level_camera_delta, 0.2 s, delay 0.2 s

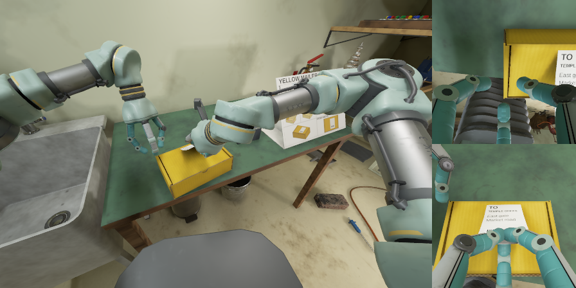R -56 310 378, -38 71 59, 92 35 17, 0, tips 0 -6 146, 6 3 146, -7 4 146. L -194 309 358, 17 95 -26, 47 15 87, 39, tips 0 28 147, 24 -14 147, -24 -14 147. Base. Head -7 39. Camera 448, 0 63 77, 100 0 0

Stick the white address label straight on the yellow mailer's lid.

R513542482500500500500t500511494i487493491m514492491 L570507542500500500501t500500500i500500500m500500500 B500500500
